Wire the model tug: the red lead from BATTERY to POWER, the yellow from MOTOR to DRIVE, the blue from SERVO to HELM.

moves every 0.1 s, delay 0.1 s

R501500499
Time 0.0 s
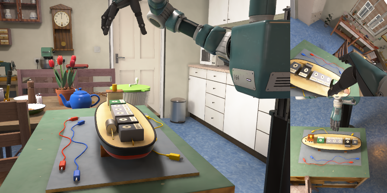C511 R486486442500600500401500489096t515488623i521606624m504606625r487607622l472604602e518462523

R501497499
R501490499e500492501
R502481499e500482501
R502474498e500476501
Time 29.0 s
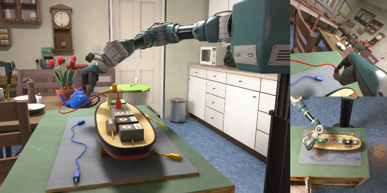C511 R442542493476596512425474561002t517534624i516558626m507545563r490543556l478542550e518483537

R523482489486510511500t502526489i505473488
R524483489487509511500t503528488i506471486
R524484488487509511500e508501509
R525485488487509512500t502525490i505474488e507500508
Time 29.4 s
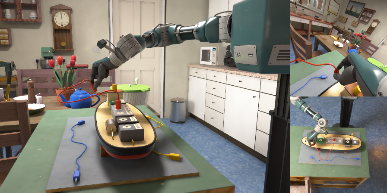C511 R451534488462592498439477575002t517534624i516558626m507545563r490543556l478542550e522484542

R525486488486510512500t502528488i505472486
R526486487486510511500t501521492i504478491
R526488487486509511500t501523491i504477490
R526492487487509511500t502521492i503478491
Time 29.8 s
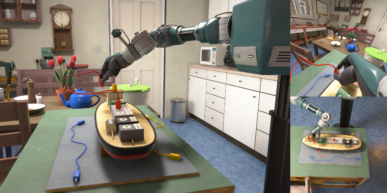C511 R460528483446583487453484587002t516534624i517558626m507545563r490543556l478542550e524485544

R526497487487509511500t502523491i503476490
R523504487487509510500t502520492i504479491
R519513490489508509500t501513496i502486495e497514495
R513520494493505506500e499514496
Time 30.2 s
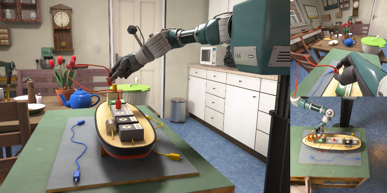C511 R469528478433571480466494594001t515535624i522558626m507545563r490543556l478542550e524490543

R508524497496503503500t505512496i496485494e502516499
R505522499498501501500i500485495e504516499
R503516499e505515501
R502509499e505512502
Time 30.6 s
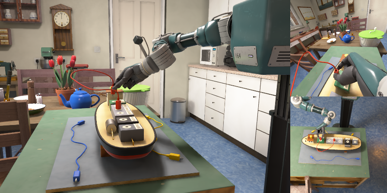C511 R472537477429567479470498595003t517534624i516558626m507545563r490543556l478542550e524496542

R501504499e505510502
R501501499e504507502
Re504507501
R501500499t500514496i502486495
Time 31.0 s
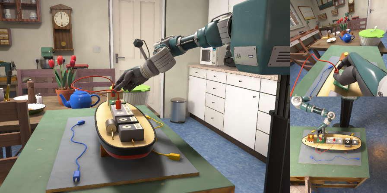C511 R472539477429567479470498595003t517534624i516558626m507545563r490543556l478542550e525500542

hold
hold
hold
hold
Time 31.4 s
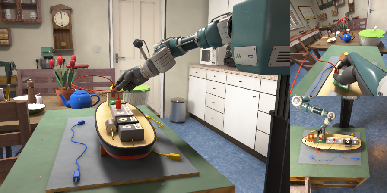C511 R472539477429567479470498595003t517534624i516558626m507545563r490543556l478542550e526502542

hold
hold
hold
hold
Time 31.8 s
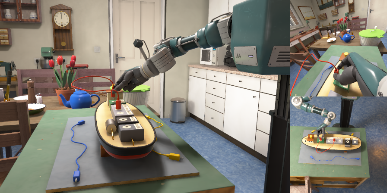C511 R472539477429567479470498595003t517534624i516558626m507545563r490543556l478542550e526502542

hold
hold
hold
hold
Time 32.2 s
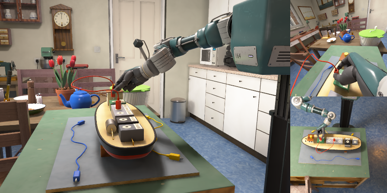C511 R472539477429567479470498595003t517534624i516558626m507545563r490543556l478542550e526502542

R502500501501500500500
R504501503502500499500t499514496
R504502503503500498500
R503502502503500498500
R502503500
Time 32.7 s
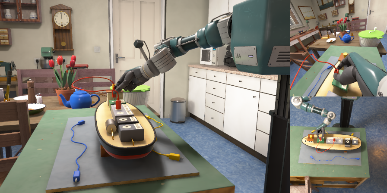C511 R473539479430568480470496595003t515534625i516558626m507545563r490543556l478542550e526501543

R502503499
R501504499
R501503499
R501502499
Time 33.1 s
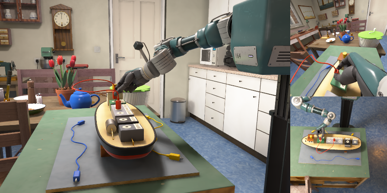C511 R473541479430569481470495595003t515534625i516558626m507545563r490543556l478542550e526502542

hold
Rt502517494i503483493
Rt503520493i504480492
Rt503523491i504478491
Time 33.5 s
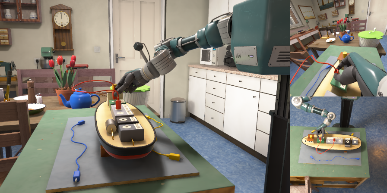C511 R473541479430569481470495595003t515534625i516558626m507545563r490543556l478542550e526502542

Rt502520492i503480492
Rt501513496i500486495
R501500500
Rt501513496
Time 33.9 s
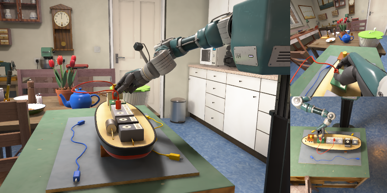C511 R473541479430569481469495595002t516534624i518558626m507545563r490543556l478542550e526502542

Rt502515495i501484494
Rt502517494i502483493
Rt502520493i503480492
Rt502522492i504479491
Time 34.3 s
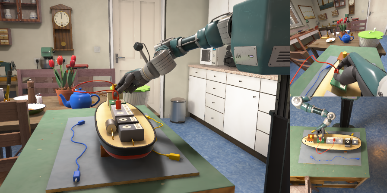C511 R473541479430569481470495595003t516534624i516558626m507545563r490543556l478542550e526502543

R501501499t503529487i505471486
R501503499t503528488i503472487
R501505499t503523491i501476490
R501508499500500499500t503526489i503473487
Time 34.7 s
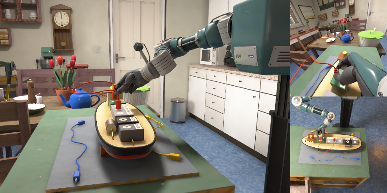C511 R473541479430569481470495595002t516535624i517558626m507545563r490543556l478542550e526502542

R501508498t503529487i506470485e504510500
R502509498t503532485i507466483e505511500
R502510498t502533484i506465481e505511500
R501510498e505510501
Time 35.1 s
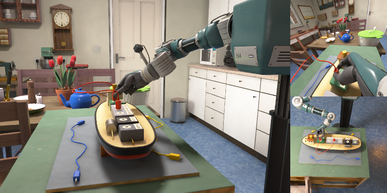C511 R473543479430569482470495595001t518535624i516558626m507545563r490543556l478542550e527505542

R501509498e505510501
R501509498e504509499
R500505498e503506500
R500500499
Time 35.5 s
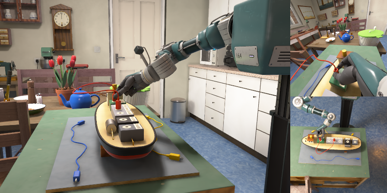C511 R473544479430569481470495595001t519536624i516559626m507545563r490543556l478542550e529508542

R500497499t499532484
R500496499
R501496499
Rt499526489i505471486
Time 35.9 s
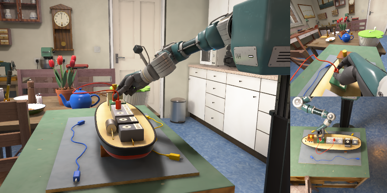C511 R473544479431570481469495595001t518535624i516558626m507545563r490543556l478542550e529508542

hold
R501497499t501530486i506467483
Rt502533484i507465481
hold
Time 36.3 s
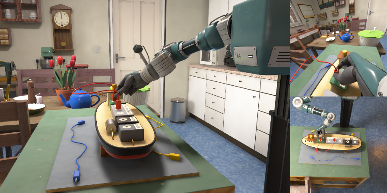C511 R473543479431570481469495595001t516535624i516558626m507545563r490543556l478542550e529508542

hold
R502500499
R502502499t501525489i505472487
Rt500509497i502490497
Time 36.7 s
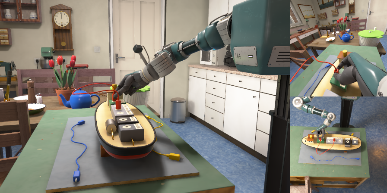C511 R473544479431570481469495595001t516535624i516558626m507545563r490543556l478542550e529508542

R502502499t500499500i500501500
Rt499499500i499501500
Rt499498500i499501500
Rt499498500i499502500
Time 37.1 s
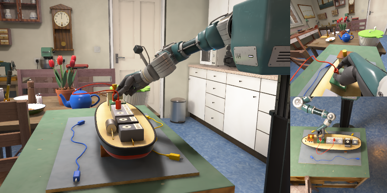C511 R473544479431570481469495595005t516533624i516561626m507545563r490543556l478542550e529509542

Rt499495500i499506499m500500502r500499501l500499501
R501500499t499494500i499507499r500499502l501497503
Rt500496500i500505499m500499507r500500505l500499504
Rt500499500i500502500m500499504r500499504l501498504
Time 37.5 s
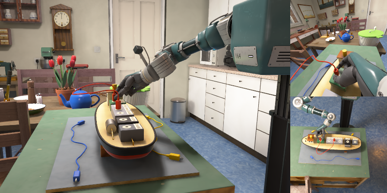C511 R473544479431570481469495595013t515527624i515566626m507545565r490542557l478540552e529509542

Rm499499507r500499507l501499505
R501499499i500499500m499500505
R501498499m500500505r500499504l500501503
Rl500500502
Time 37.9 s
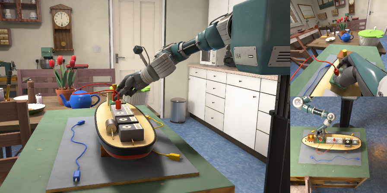C511 R473544479431570481469495595013t515527624i515568626m506543572r490541565l479539558e529509542

R502497499
R506494501
R511491503
R514490503
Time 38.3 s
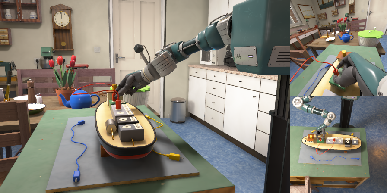C511 R474543479431570481469495595013t515527624i515567626m507543574r490540566l479539559e529508543

R514491503
hold
R504498499
hold
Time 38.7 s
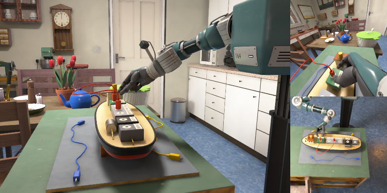C511 R478540480431570481469495595013t515527624i515567626m507543574r490540566l479539559e531508545

hold
hold
R501497499e500495501
R501492499e500489501
R501483499e501482502
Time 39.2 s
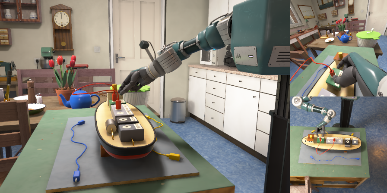C511 R478540480431570481469495595013t515527624i515567626m507543574r490540566l479539559e530507544

R501476499e501477502
R501472499e501475502
R501472499e501475502
R501475499e501476502
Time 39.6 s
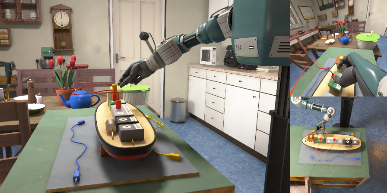C511 R478531480431570481469495595013t515527624i515567626m507543574r490540566l479539559e530499544

R501479499e502478502
R501478499e502478501
R501479499e502477501
R502483499e502478501
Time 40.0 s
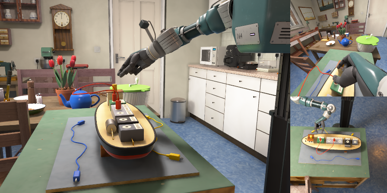C511 R478522480431570481469495595013t515527624i515567626m507543574r490540566l479539559e530490544

hold
hold
hold
hold
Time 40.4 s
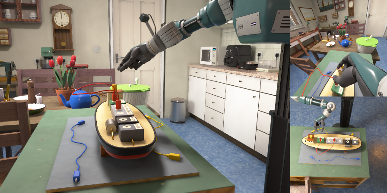C511 R478518480431570481469495595013t515527624i515567626m507543574r490540566l479539559e530485544

hold
R501498493502498500500
R502498486504494500500
R502498476507489500500
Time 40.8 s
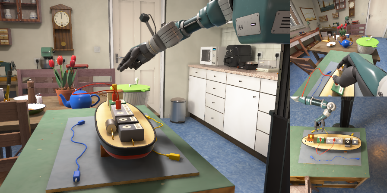C511 R478517479431570481468494594013t515527624i515567626m507543574r490540566l479539559e530485544

R504498470509486499500
R505497465510484499500e483498484
R506496464510483499500
R507495464511482500500
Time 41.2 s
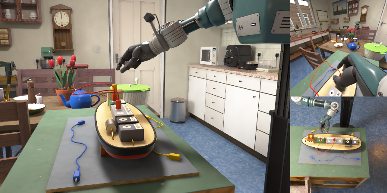C511 R480517467436574477450483585013t515527624i515567626m507543574r490540566l479539559e524486538

R509495465511482499500
R511494465511482499500e485494482
R512493465511483499500e483491481
R513493466511483499500e484491481
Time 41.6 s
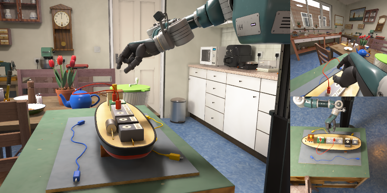C511 R483515453444578474430472566013t515527624i515567626m507543574r490540566l479539559e518484530

R515494467510483499500e486492481
R517494467510482499500
R518494467510482499500
R519495468511482499500
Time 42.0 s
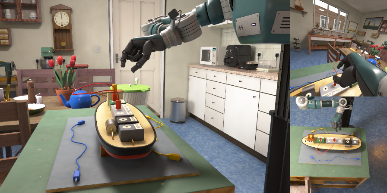C511 R489513440451583473417465543013t515527624i515567626m507543574r490540566l479539559e511481521

R521497470511483499500e488491478
R522499471511483499500e489491477
R524501472510483499500e490491477
R525505473510482499500
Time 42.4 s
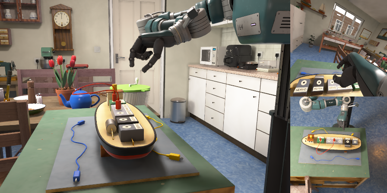C511 R498512428459588476409462516013t515527624i515567626m507543574r490540566l479539559e506478511

R525509475511482499500
R524514478511483499500
R524518480511483499500
R522522483510483499500e497498486
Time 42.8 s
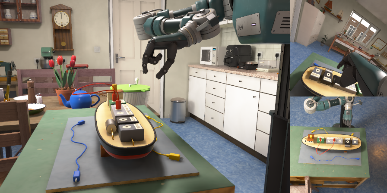C511 R507517419466592480408463488013t515527624i515567626m507543574r490540566l479539559e504477502

R520526485510482499500e498498490
R517529488510482499500e499498493
R515531490511483499500
R512532492511483499500
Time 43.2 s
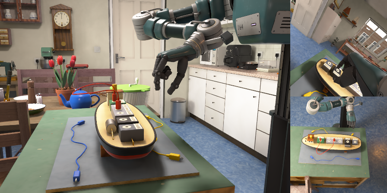C511 R515528414471595486414468460013t515527624i515567626m507543574r490540566l479539559e503477497

R510533493511483499500
R509534494511482499500e499497497
R508534495511482499500e498495495
R506535496510483499500e498496495
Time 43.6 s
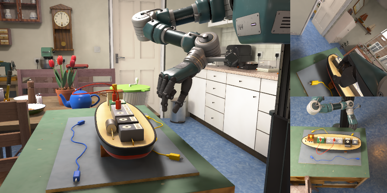C511 R518542412474597495427477436013t515527624i515567626m507543574r490540566l479539559e502477494

R505535496510483499500e499499494
R504535497510483499500e499498492
R504534497511483499500e499499490
R503531497510484499500e501506495
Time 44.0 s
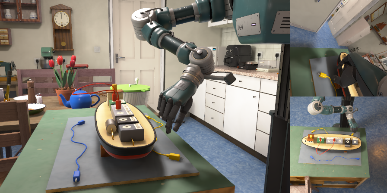C511 R520556411476597503444489418013t515527624i515567626m507543574r490540566l479539559e502476491

R502527498508487499500e503512500
R502520499506491499500e503512503
R501513499504494500500e503510502
R501506498e502508506
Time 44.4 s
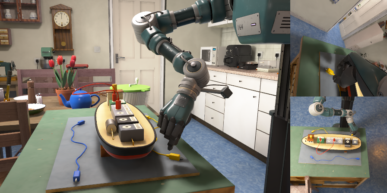C511 R520566411476597510458499409013t515527624i515567626m507543574r490540566l479539559e503480490

R501502499500499500500e503508507
Re502505506
hold
hold
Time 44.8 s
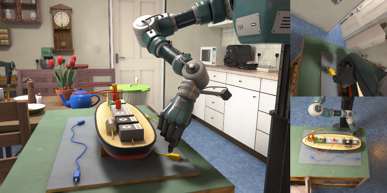C511 R520567411476597510460500408013t515527624i515567626m507543574r490540566l479539559e504483492

R501503498501499500500
R502507498501498500500
R502511498
R502512499
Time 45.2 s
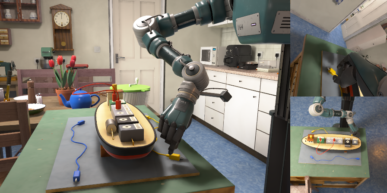C511 R521569410476597511462500408013t515527624i515567626m507543574r490540566l479539559e504483491

R501511499
R501508499
hold
R501501499
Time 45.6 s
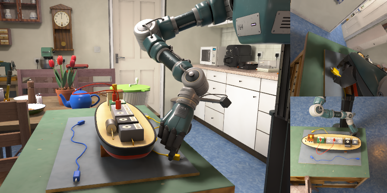C511 R521573410476597511462500408013t515527624i515567626m507543574r490540566l479539559e505487491

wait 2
R501501499t499505500i500494500
R501502499
Ri501494500
Rt500504500i501494500
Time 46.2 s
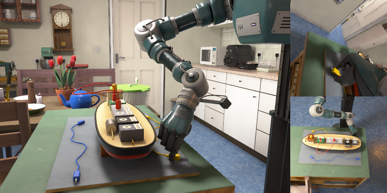C511 R521574410476597510462500408006t515531624i515562626m507543574r490540566l479539559e505487491

Rt501504500i501494500
Rt500502500
Rt501504499i501494498m500500499
Rt501506498i501493497m500500497r500500497l501501498
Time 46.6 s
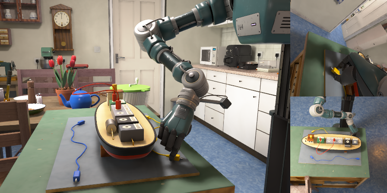C511 R521574410476597510462500408004t515532625i516560627m507543574r490540566l479539559e505487491

Rt501508498i501492498
R502500500i501493498m500500497r500500497l501500497
R502500500499503499500t500506499m500500497r500501497l500500498
R503500500499506498500m500500497l500500498
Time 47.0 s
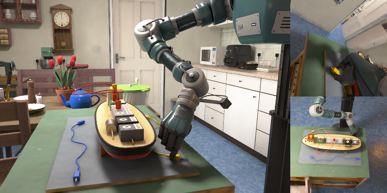C511 R521574410476597510461500408003t515533625i516559626m507543571r490540563l479539557e505487491

R505500500498511497500l500501499e503508501
R506499500498515495500i501494498l500501499e504510501
R506499500496517493500e506513506
R504498501494517492500e507512510
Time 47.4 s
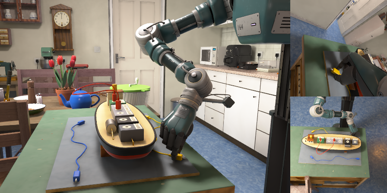C511 R523574410484598511446500416003t514532625i516558626m507544568r490541561l479540555e506490492

R503499502493516492500
R501499502492516492500
R501499501491515491500
R501499501490515491500
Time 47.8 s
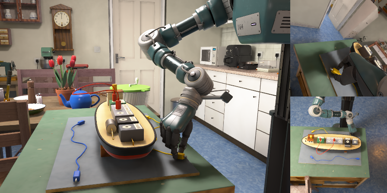C511 R524573411497600502429499430003t514532625i516558626m507543568r490541561l479540555e509496497

R501499501489514491500
R501500502489513492500t502507498e511510520
R501500503488512492500
R501501503487512492500
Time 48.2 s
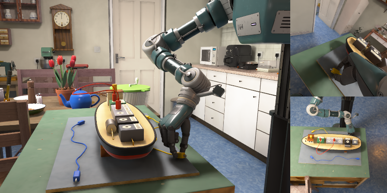C511 R524573411508599487416499445003t514533625i516559626m507543568r490541561l479540555e514500505

R500501502486512492500
R500501502485511493500e517510524
R500501502484510493500
R501501502483509493500
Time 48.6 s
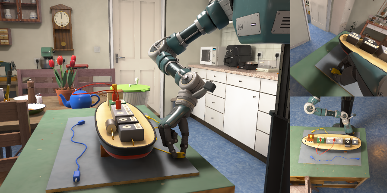C511 R524573412515593465409499459003t515533625i516559626m507543568r490541561l479540555e520505514

R500502502483508493500
R501502502484506494500
R501502502487504496500
R501501501491503497500
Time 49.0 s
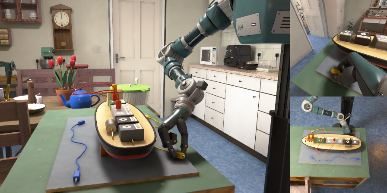C511 R524574412519581444405500469003t515533625i516559626m507543568r490541561l479540555e529510524

hold
R500500499498501500500
hold
hold
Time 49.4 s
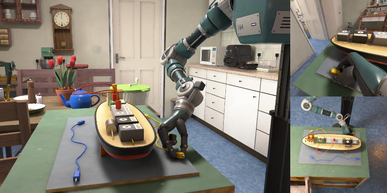C511 R524574412519577438404500471003t515533625i516559626m507543568r490541561l479540555e534512527

hold
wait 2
Rt502511497i501490497
R502499499501500500500t502515495i502486495m500501498r500501498l500500498e496497499
R503495500502499502500m500500497e493494499
